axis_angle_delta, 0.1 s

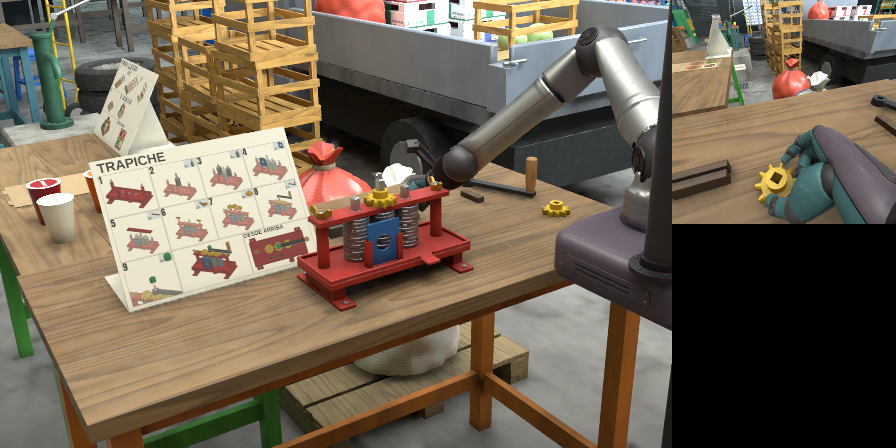R 703 106 37, 34 51 -79, 83 -55 0, 27, tips 15 18 124, 15 76 125, 6 44 74, -10 40 66, -22 39 59. Base. Camera -736 1049 707, 81 -44 -37, -49 -87 -5

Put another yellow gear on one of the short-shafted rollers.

position: 0.2 0.4 -0.6; rotation: 0.02 -0.92 -0.40 0.1; gripper: 2.7; thumb: 0.0 0.0 0.0; index: 0.0 0.0 0.0; middle: 0.0 0.0 0.0; ring: 0.0 0.0 -0.1; little: 0.0 0.0 0.0
base: 0.0 0.0 0.0
